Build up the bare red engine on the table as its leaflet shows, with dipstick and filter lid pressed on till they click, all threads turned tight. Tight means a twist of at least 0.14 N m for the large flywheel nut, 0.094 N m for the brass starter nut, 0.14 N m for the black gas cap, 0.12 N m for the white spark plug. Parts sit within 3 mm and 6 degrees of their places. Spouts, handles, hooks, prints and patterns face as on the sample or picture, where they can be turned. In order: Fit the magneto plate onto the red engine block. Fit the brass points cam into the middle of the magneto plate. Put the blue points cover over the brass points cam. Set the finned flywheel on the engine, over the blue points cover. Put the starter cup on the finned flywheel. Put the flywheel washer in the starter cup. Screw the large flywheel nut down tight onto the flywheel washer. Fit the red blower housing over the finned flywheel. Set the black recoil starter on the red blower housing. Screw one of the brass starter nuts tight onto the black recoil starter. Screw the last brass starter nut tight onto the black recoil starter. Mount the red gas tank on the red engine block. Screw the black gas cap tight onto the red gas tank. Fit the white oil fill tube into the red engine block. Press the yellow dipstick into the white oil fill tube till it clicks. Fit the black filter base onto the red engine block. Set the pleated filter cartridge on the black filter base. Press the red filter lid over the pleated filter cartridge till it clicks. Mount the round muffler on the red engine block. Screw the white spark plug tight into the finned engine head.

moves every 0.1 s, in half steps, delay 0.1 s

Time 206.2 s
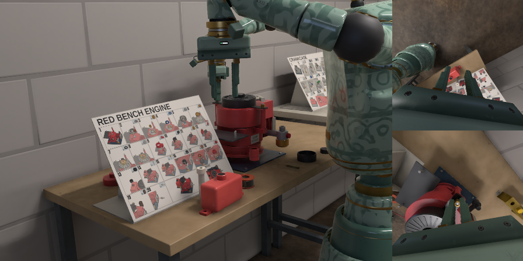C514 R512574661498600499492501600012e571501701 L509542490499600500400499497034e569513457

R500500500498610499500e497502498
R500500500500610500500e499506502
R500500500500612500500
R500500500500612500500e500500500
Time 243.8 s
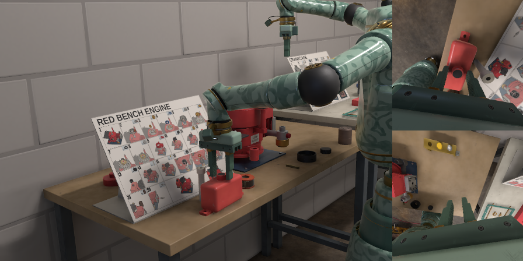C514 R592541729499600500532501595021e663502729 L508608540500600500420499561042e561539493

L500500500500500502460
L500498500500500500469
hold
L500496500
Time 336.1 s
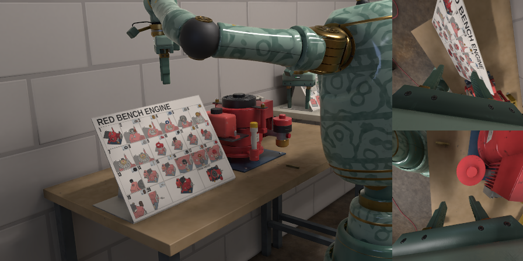C514 R589584653498600500412498547054e653531688 L472542564499600501486499599064e497511500

R607536552500568498506
R605536552500568500500
R605536552500568500500
R605536552500568498500
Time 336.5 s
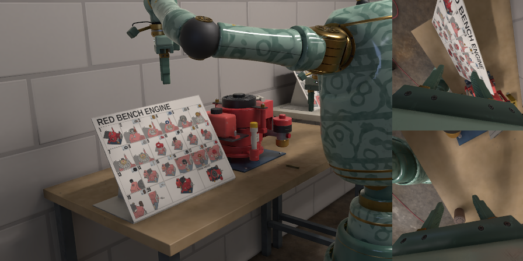C514 R612591664498600500447499585069e682530684 L472542564499600501486499599064e497511500

R603536551500566498500
R589536545500558500500
R571534536500548500500
R544532520500536500500
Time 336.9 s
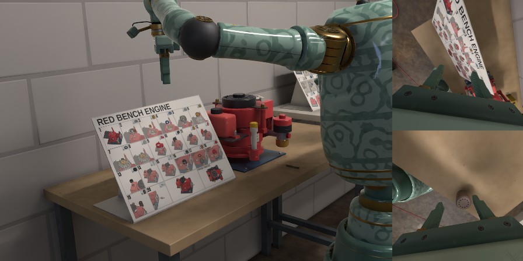C514 R633600675498600500493500600069e704525672 L472542564499600501486499599064e497511500

R520530509500524500500
R507518503500512500500
hold
hold
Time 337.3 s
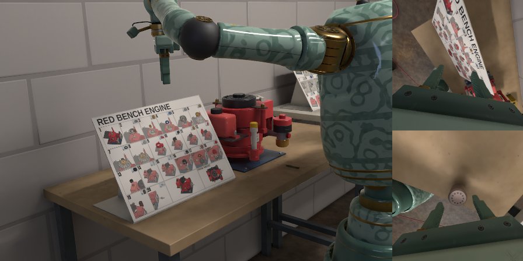C514 R639606678498600500513500599069e707524669 L472542564499600501486499599064e497511500

hold
R500516498500500498500
R500534498499500496500
R500544500
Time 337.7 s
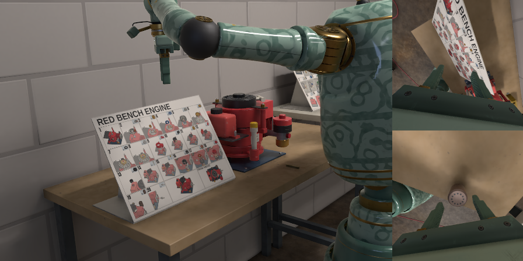C514 R639608678498600500513500599069e707525670 L472542564499600501486499599064e497511500

R500542500
R500532498
R500520498
R502510500
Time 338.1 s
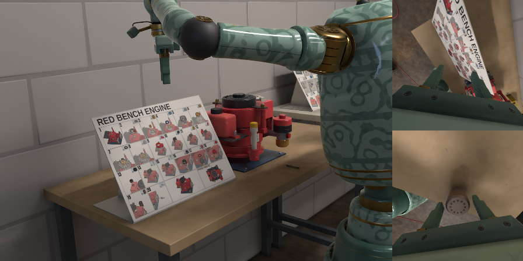C514 R639616678499600500513500599069e703528672 L472542564499600501486499599064e497511500

R502502500500500500460
R500498500502500500460
R500498500502500500460
R500498500500500500490
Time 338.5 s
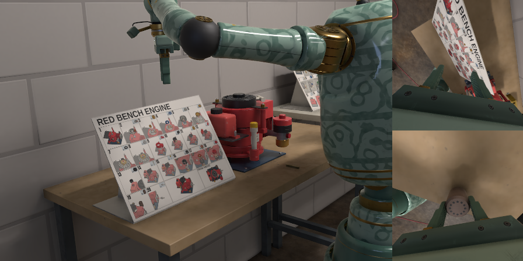C514 R639617678500600501513499599051e703528673 L472542564499600501486499599064e497511500

R500496500500500500490
R500484500500500502490
R498468500
R482450499500498500500
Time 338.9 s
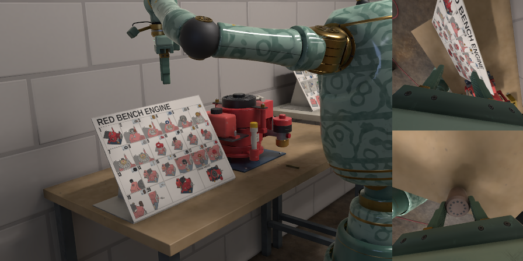C514 R639615678499600501513500599051e704528672 L472542564499600500486499599064e497511500

R457436500
R427432503500498500500
R405432505500496500500
R395432505
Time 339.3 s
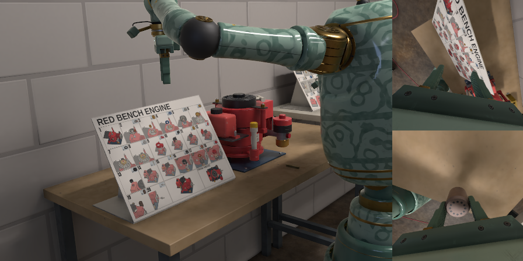C514 R627601678499600500512500599051e700528675 L472542564499600500486499599064e497511500

R393430503500496500500e405500548
R393432503
R393430503500496500500
R395432503
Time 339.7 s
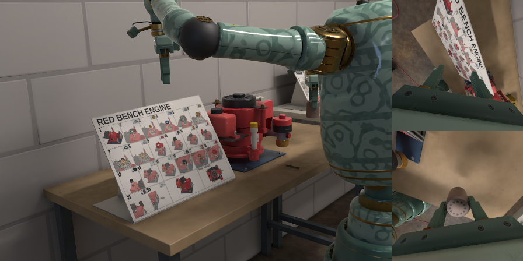C514 R604587679500600500509500600051e679529685 L472542564499600500486499599064e497511500

R393430503500496502500
R393432503
R393432503500496502500
R391436503
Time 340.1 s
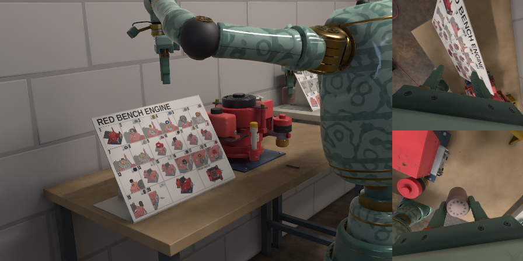C514 R581572680500600499506501600051e656523689 L472542564499600500486499599064e497511500

R389442504502496502500
R383462503
R379482503500498502500
R381496505500496502500
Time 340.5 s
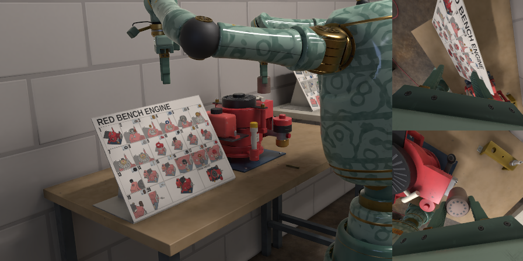C514 R556561680500600499503501600051e631516685 L472542564499600500486499599064e497511500

R391504505502496502500
R417522503
R446546504502498502500
R472574505
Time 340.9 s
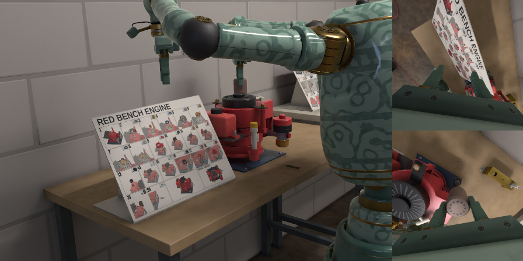C514 R535564681500600499501501600051e608517672 L471542564499600500486499599064e497511500

R492592503500498502500
R502582502
R505558503
R504530501502498500500
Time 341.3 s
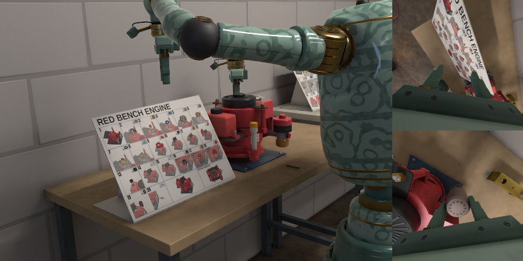C514 R532581681499600499500501600051e604527669 L472542564499600500486499599064e497511500

hold
hold
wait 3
R502498502
hold
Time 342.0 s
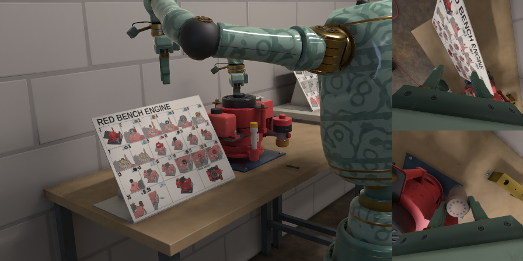C514 R532583681500600500499500600051e604529669 L472542564499600501486499599064e497511500

hold
hold
hold
R502500498498500500500
R500504498
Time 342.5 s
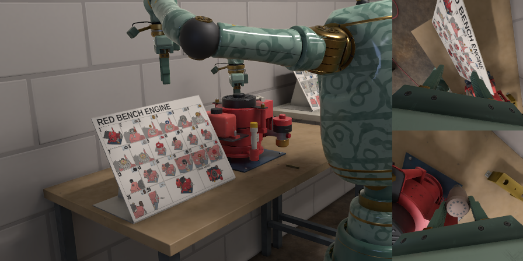C514 R532584682500600500499500600051e604529670 L472542564499600501486499599064e497511500

R500508500
R502510500
R502510500
R502508498
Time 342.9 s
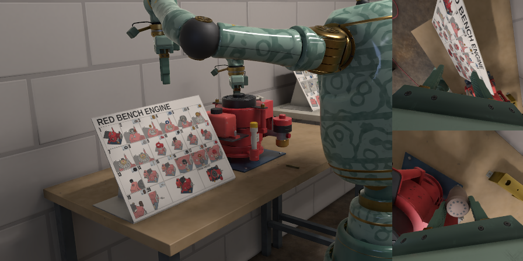C514 R532586682499600499499501600051e604530669 L472542564499600501486499599064e497511500

R502508498
R502512500
R500514500
R500514500
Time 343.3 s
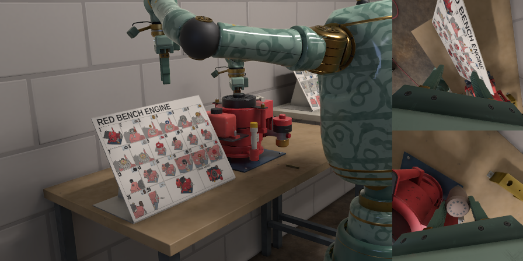C514 R532587681499600499499501600051e604531669 L472542564499600501486499599064e497511500

R502516500
R502518500
R502518500
R502518500
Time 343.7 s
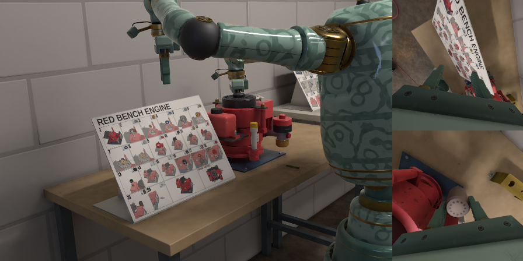C514 R532590681499600499499501600051e604533669 L472542564499600501486499599064e497511500

R502518500
R502518500
R500518500
R502518500
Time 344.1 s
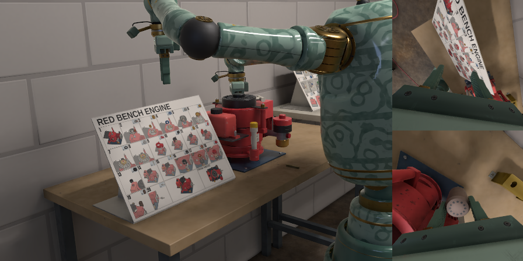C514 R532591681499600499499501600051e604534669 L472542564499600501486499599064e497511500

R500500502
R500500500
hold
hold
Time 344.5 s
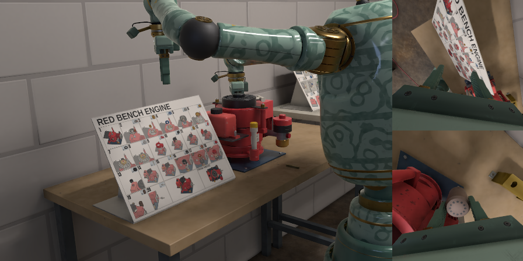C514 R532591681500600499499501600051e604534668 L472542564499600500486499599064e497511500

hold
hold
R500498500
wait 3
R500498500500500500510
R500500500500500500509
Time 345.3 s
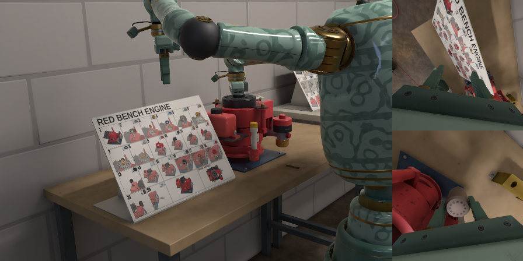C514 R532591681500600499499501600056e604534668 L472542564499600501486499599064e497511500

hold
R502486500
R502466500
R502440500
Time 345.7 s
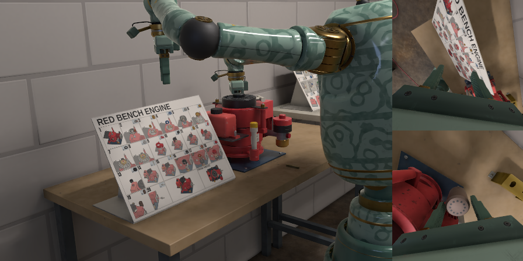C514 R532589682500600499499501600060e604533668 L472542564499600500486499599064e497511500

R502420498
R502408500
R502408500
R500424500
